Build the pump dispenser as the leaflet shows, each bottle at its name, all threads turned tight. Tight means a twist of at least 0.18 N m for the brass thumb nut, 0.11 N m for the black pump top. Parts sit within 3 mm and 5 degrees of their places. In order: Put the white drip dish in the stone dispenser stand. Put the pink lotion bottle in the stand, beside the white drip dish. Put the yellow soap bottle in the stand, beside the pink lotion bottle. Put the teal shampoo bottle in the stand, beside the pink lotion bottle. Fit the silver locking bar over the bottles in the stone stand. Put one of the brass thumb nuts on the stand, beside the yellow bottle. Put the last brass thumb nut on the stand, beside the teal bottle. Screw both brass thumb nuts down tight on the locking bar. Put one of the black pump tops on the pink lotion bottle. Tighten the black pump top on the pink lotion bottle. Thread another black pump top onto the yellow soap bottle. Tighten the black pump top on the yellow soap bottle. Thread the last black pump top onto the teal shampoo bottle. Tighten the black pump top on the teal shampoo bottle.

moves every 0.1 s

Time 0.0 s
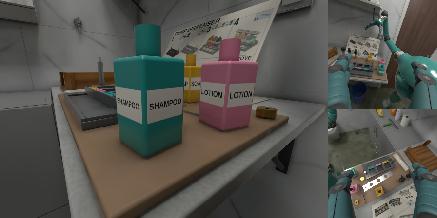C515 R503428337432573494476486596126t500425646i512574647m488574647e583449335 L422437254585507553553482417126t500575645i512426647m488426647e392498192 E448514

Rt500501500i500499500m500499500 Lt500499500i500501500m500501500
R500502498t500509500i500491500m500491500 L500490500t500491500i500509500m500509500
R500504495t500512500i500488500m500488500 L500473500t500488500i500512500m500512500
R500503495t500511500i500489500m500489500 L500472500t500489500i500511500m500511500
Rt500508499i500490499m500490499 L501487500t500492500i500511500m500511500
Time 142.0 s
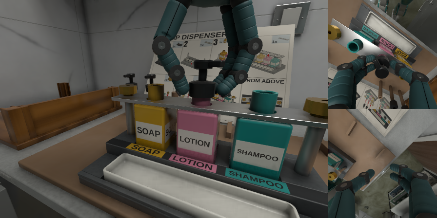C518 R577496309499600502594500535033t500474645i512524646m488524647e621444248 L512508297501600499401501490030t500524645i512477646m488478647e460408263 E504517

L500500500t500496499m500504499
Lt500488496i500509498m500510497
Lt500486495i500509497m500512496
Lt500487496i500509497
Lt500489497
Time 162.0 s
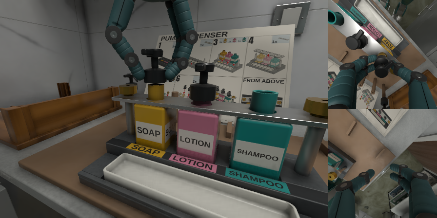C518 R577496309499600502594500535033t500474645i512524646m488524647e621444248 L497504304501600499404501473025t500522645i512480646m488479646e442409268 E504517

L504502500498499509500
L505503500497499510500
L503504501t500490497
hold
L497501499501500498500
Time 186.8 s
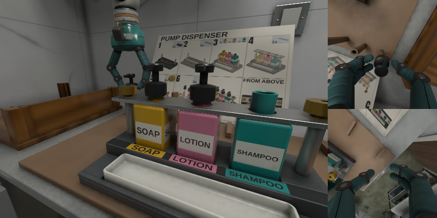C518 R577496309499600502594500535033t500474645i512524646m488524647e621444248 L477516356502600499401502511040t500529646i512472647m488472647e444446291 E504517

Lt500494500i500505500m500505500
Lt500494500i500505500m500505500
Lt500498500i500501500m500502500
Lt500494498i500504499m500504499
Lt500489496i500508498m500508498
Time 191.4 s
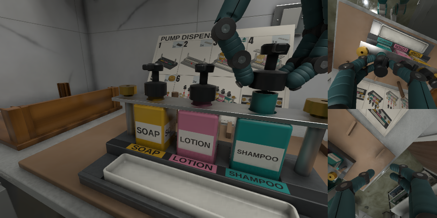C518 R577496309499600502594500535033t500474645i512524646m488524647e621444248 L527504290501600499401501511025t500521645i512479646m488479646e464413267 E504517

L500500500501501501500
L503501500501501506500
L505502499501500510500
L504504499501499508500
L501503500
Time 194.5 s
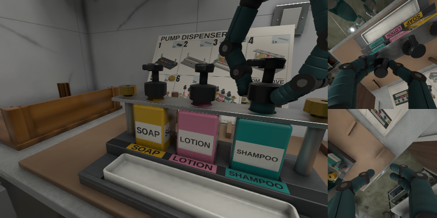C518 R577496309499600502594500535033t500474645i512524646m488524647e621444248 L528508290501600499459502591025t500521645i512479646m488479646e460421275 E504517

L501501500500555501500
L500502500500555501500e496513510
L500502500500555500500
L500502500500554500500
L501502500500554500500
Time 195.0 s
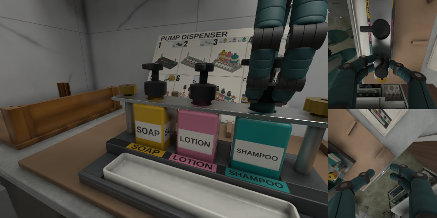C518 R577496309499600502594500535033t500474645i512524646m488524647e621444248 L528508290501600499556501583025t500521645i512479646m488479646e457429282 E504517

L501502500500555500500
L500502499500555500500
L500502499500555500500
L500502500500554500500
L500502500500554500500e498511505
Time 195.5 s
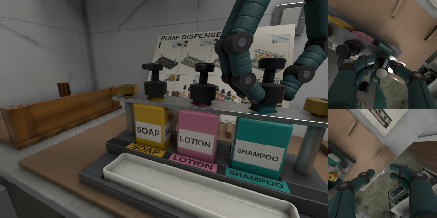C518 R577496309499600502594500535033t500474645i512524646m488524647e621444248 L528508290501600499600499495025t500521645i512479646m488480646e455437286 E504517

L500502499500555500500
L499502499500555500500
L499502499500555500500
L499502500500555500500
L500502500500555500500
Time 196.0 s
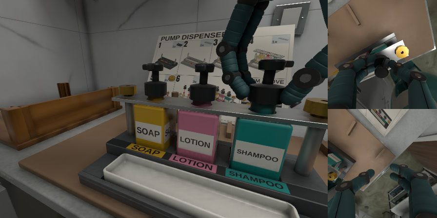C518 R577496309499600502594500535033t500474645i512524646m488524647e621444248 L528508289501600499548499412025t500521646i512479646m488480646e453444289 E504517

L500502499500554500500
L499502499500554500500e500508503
L499502500500555500500
L499502500501555500500
L500502499501551500500
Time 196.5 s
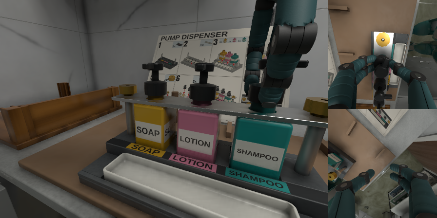C518 R577496309499600502594500535033t500474645i512524646m488524647e621444248 L528508290501600500451500413024t500521646i512479646m488480646e453449291 E504517

L500502500500532501500
L500502500499512501500
hold
L500502499500500500500
hold
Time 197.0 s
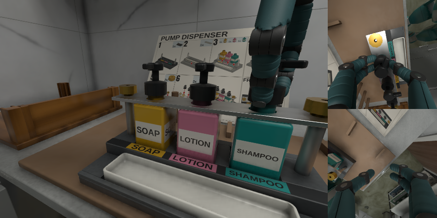C518 R577496309499600502594500535033t500474645i512524646m488524647e621444248 L528508290501600499434500425024t500521645i512479646m488480646e453451291 E504517

Lt500494498i500506498m500504499
Lt500498500i500502500m500501500
Lt500501500i500499500m500499500
Lt500502500i500498500m500498500
Lt500504500i500497500m500497500
Lt500504500i500496500m500496500
Lm500496500
Lt500503500i500499500m500498500
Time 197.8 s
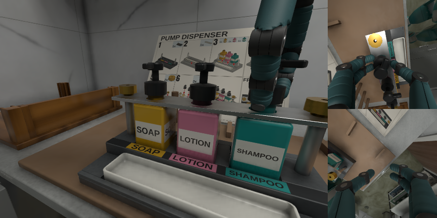C518 R577496309499600502594500535033t500474645i512524646m488524647e621444248 L527508289500600499435500424035t500526646i512474646m488474646e453451291 E504517

Li500499500
hold
L500498500500496500500m500499501
L501489500500476500500
L501479500500455500500e501479494
L501472500500446500500e500474491
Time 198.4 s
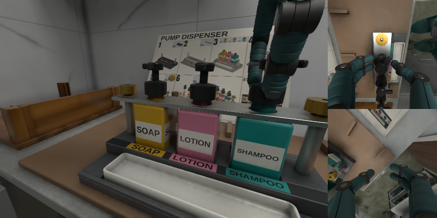C518 R577496309499600502594500535033t500474645i512524646m488524647e622444248 L528504289500600499464499407037t500528646i512474646m488473647e453446290 E504517

L501471500500444500500e501475491
L501479500500444500500e501478491
L500490500500443500500e501483493
L501493501500443500500e501484492
L500499501500444500500e501488494
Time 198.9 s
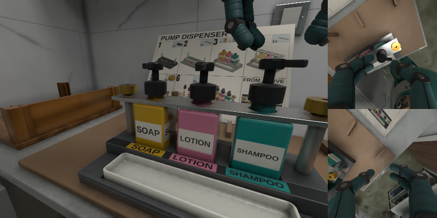C518 R577496309499600502594500535033t500474645i512524646m488524647e621444248 L528494289500600499564499423037t500528646i512474646m488473647e454435285 E504517

L501500501500444500500
L500501501500444500500
L500499501500444500500e502484491
L500500500500444500500
L500500501500443500500
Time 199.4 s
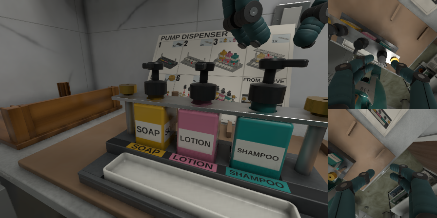C518 R577496309499600502594500535033t500474645i512524646m488524647e622444248 L528494290500600499599500517037t500528646i512474646m488473647e455428281 E504517

L500499501500443500500
L499500501500444500500e503485489
L499500501500444500500
L499499500500444500500
L499500500500444500500e505484486
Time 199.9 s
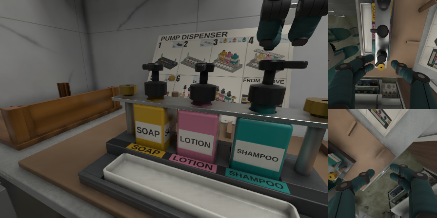C518 R577496309499600502594500535033t500474645i512524646m488524647e621444248 L528494290500600499533501594037t500528646i512474646m488473647e457420276 E504517

L499500500500444500500
L500500500500444500500
L499500500500444500500
L499499500500443500500
L499501499500443500500e511485480
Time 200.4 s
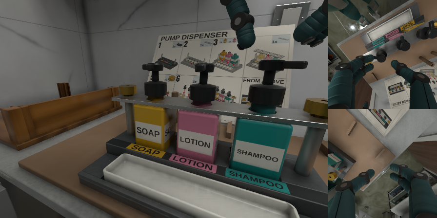C518 R577496309499600502594500535033t500474645i512524646m488524647e621444248 L528494290501600499434501575037t500528646i512474646m488473647e460412267 E504517

L500504499500444500500
L500512499500444500500
L500519499500448500500
L499524500500468500500
L500524500500489500500
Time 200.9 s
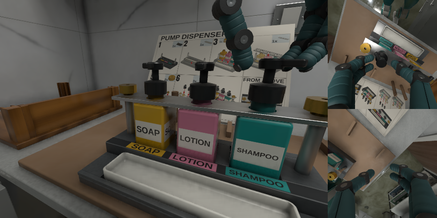C518 R577496309499600502594500535033t500474645i512524646m488524647e621444248 L528501290500600499400500494037t500528646i512474646m488473647e468409260 E504517

L500520500500498500500
L500513500
L500507500
hold
hold
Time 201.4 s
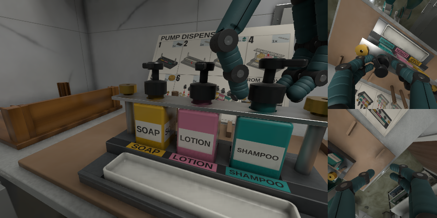C518 R577496309499600502594500535033t500474645i512524646m488524647e622444248 L528508290500600499400500492037t500528646i512474646m488473647e471411261 E504517

hold
Lt500494500i500504501m500506500
hold
Lt500494500i500505501m500506500
Lt500498499i500501499m500502499
Lt500495499i500504499m500504499
Lt500494498i500504498m500505498
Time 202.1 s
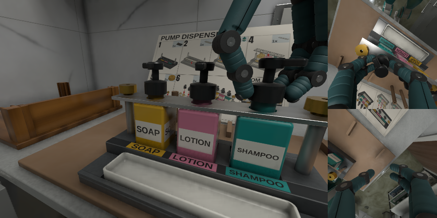C518 R577496309499600502594500535033t500474645i512524646m488524647e622444248 L528508290500600499400500492027t500522645i512478647m488478647e470411261 E504517

L500500500500513500500
L500500500500536499500t500494498i500505499m500505499
L500500500500553499500t500493498i500506499m500506499
L501500501501558500500
L501500501501558500500t500492497i500506498m500507498
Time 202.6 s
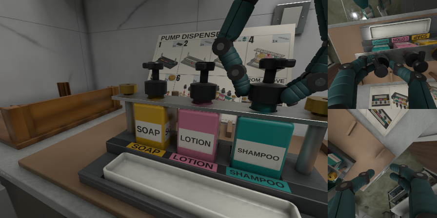C518 R577496309499600502594500535033t500474645i512524646m488524647e622444248 L528508290501600500425501566025t500521645i512478647m488479647e465415268 E504517

L501500500500558500500i500507498
L501500500500558500500t500491497m500507498
L501500500500558500500
L501500500501558500500
L501501500501558500500
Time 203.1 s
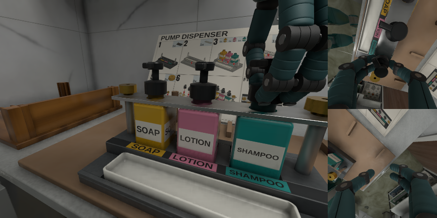C518 R577496309499600502594500535033t500474645i512524646m488524647e622444248 L528508290502600499523500597025t500521645i512478646m488479647e459423277 E504517

L501501499500558501500e495515511
L501500499500558501500
L501500499500558500500
L500501499500558500500
L500501499501558500500e495513508
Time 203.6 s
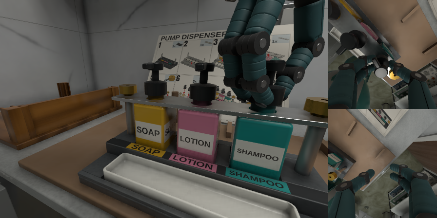C518 R577496309499600502594500535033t500474645i512524646m488524647e622444248 L529508290501600499597500524025t500521645i512479646m488479647e456432284 E504517

L500501499501558500500
L500500499500545500500
L500500500500522500500
hold
hold
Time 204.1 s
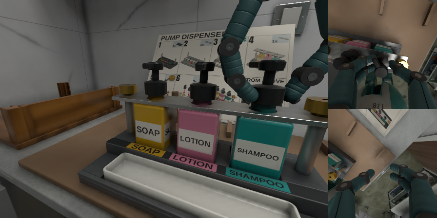C518 R577496309499600502594500535033t500474645i512524646m488524647e621444248 L528508290501600500596499473025t500521645i512478646m488479647e455437286 E504517

Lt500494499i500505499m500505499
Lt500498500i500502500m500502500
Lt500501500i500499500m500499500
Lt500502500i500498500m500498500
Lt500503500i500497500m500497500
Lt500504500i500496500m500496500
Lt500504500i500496500m500495500
Lt500503500i500498500m500497500
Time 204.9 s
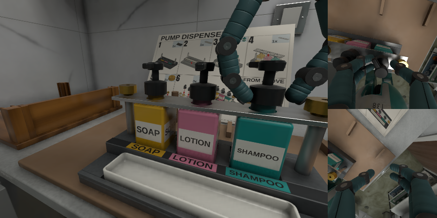C518 R577496309499600502594500535033t500474645i512524646m488524647e621444248 L529508290501600499596499473034t500526646i512474647m488475647e455436286 E504517

Lt500503500
hold
L501498499500496500500t500503500
L501489500499477500500t500503500
L501479500499456500500t500504500e501479489
L500472501500445500500t500501500e501473485
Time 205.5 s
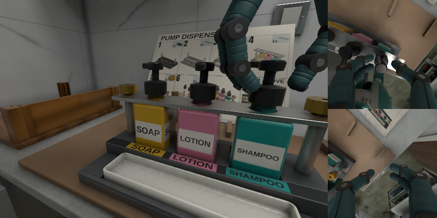C518 R577496309499600502594500535033t500474645i512524646m488524647e622444248 L529504289501600499600499507038t500529645i512473647m488473647e455432284 E504517

L499471501500443500500e501472483
L499479501500444500500t500499500
L500488501500444500500t500499500
L499495501500443500500
L499499500500443500500e506484486
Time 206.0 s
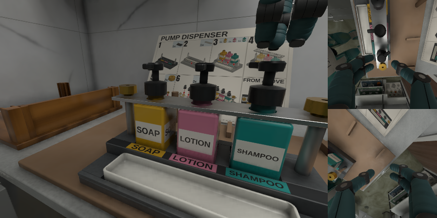C518 R577496309499600502594500535033t500474645i512524646m488524647e621444248 L528494290501600499542500591038t500529645i512473647m488473647e456420276 E504517

L499502500500444500500
L499504500500444499500
L499513500499443499500e509489488
Re500499500 L499519500499443500500e514490486
L499523499500444500500
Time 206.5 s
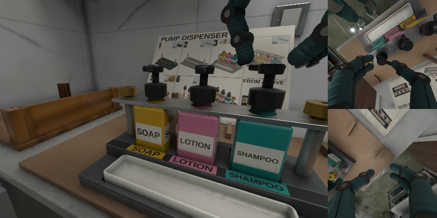C518 R577496309499600502594500535033t500474645i512524646m488524647e621444248 L528500290501600499441502581038t500528645i512473647m488473647e462414268 E504517

L499525499500444500500
L500518499500443500500
L500513499500447500500
L500506500500467499500
L500502500
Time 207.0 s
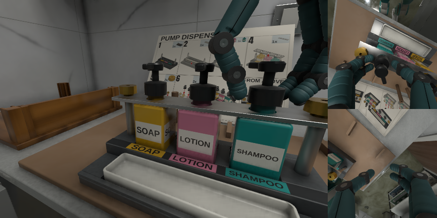C518 R577496309499600502594500535033t500474645i512524646m488524647e621444248 L528508289501600500400501502038t500528645i512473647m488473647e470411261 E504517

hold
hold
Lt500496500i500505500m500505500
Lt500490500m500506500
Lt500495500i500506500m500506500
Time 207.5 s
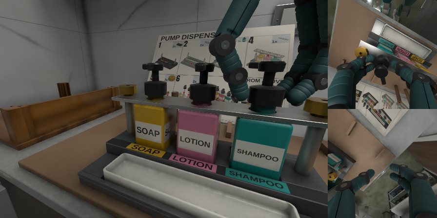C518 R577496309499600502594500535033t500474645i512524646m488524647e621444248 L528508289502600499400502501031t500525645i512476647m488476647e470411261 E504517

Lt500495500i500506500m500506500
Lt500496499i500503499m500504499
Lt500487496i500509497m500510497
L500500500500503501500t500480492i500514495m500515494
L500500501500523501500i500513495
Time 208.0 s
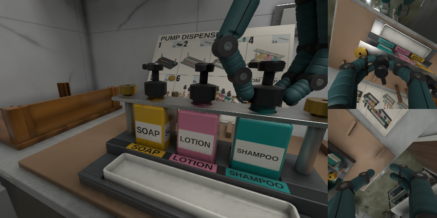C518 R577496309499600502594500535033t500474645i512524646m488524647e621444248 L528508289501600499400501508024t500521645i512480646m488479647e470411262 E504517

L500501501500545501500i500513496m500515495
L500501501500554500500t500483493
L500500501500556500500i500512496m500514495
L500500501500557500500
L501501501500556500500
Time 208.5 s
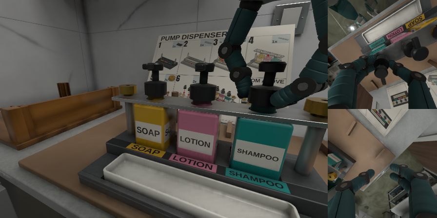C518 R577496309499600502594500535033t500474645i512524646m488524647e621444248 L528508290501600499454502589023t500520645i512480646m488479647e463417271 E504517

L501501500500556501500
L501500500500556501500
L501501500500556500500
L501501500500557500500e492513511
L501501499500557500500
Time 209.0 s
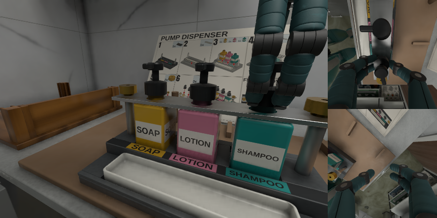C518 R577496309499600502594500535033t500474645i512524646m488524647e621444248 L528508290500600499555501583023t500520645i512480646m488480647e458426279 E504517

L501501499500556500500
L501501499500556500500
L501501499500555500500
L501501499500549500500
L500501499500542500500e498509505
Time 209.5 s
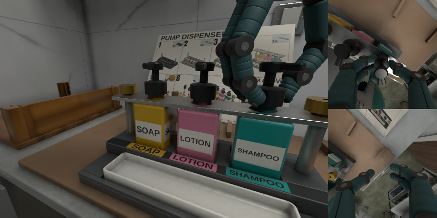C518 R577496309499600502594500535033t500474645i512524646m488524647e621444248 L529508290500600499600500501023t500520645i512480646m488479647e456434285 E504517

L500501498500539500500
L500501498500538500500
L500501499500537500500
L500501499500538500500
L500500499500538500500
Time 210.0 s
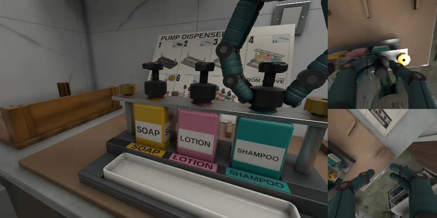C518 R577496309499600502594500535033t500474645i512524646m488524647e621444248 L528508289500600499576500435023t500520645i512480646m488480647e455439287 E504517

L500500499499535500500
L500500499499522500500
L500500500500509500500
Li500515495m500513496e500497499
hold
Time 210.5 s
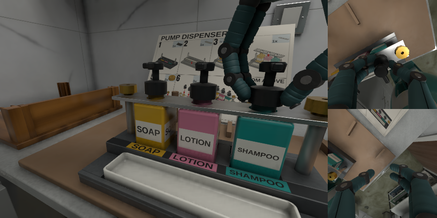C518 R577496309499600502594500535033t500474645i512524646m488524647e621444248 L528508289500600499557499418023t500520645i512479646m488481646e455441288 E504517

hold
Lt500487495i500511497m500510497
Lt500495499i500504499m500503499
Lt500501500i500499500m500499500
Lt500502500i500498500m500498500
Lt500503500i500497500m500497500
Lt500503500m500497500
Li500498500m500497500
L500501500i500499500
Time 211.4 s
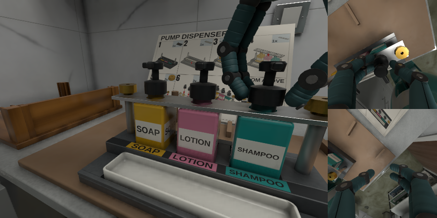C518 R577496309499600502594500535033t500474645i512524646m488524647e621444248 L528508289500600499556499417032t500524645i512475647m488476647e455440288 E504517

L500499500
L500492500
L500483500500500499500t500501500
L501473502502500497500
L502467505505500495500t500501500m500499500
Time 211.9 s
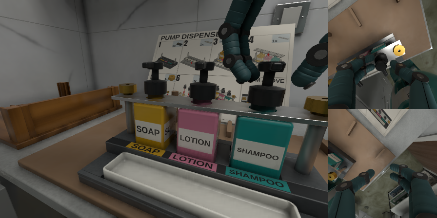C518 R577496309499600502594500535033t500474645i512524646m488524647e621444248 L529501290502600500556499417033t500525645i512474647m488475647e453437287 E504517

L504469510510499491500t500501500
L506474514514499486500
L506476517516500484500
L506476517517500484500
L507476517518500484500e479487493
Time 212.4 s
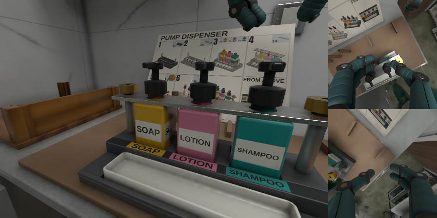C518 R577496309499600502594500535033t500474645i512524646m488524647e621444248 L532486298526593525558506419035t500526645i512474647m488475647e443430284 E504517

L507477516517500485500e481489493
L506480514514500487500e485493495
L505486511511500489500
L502494507506500494500
L501497502
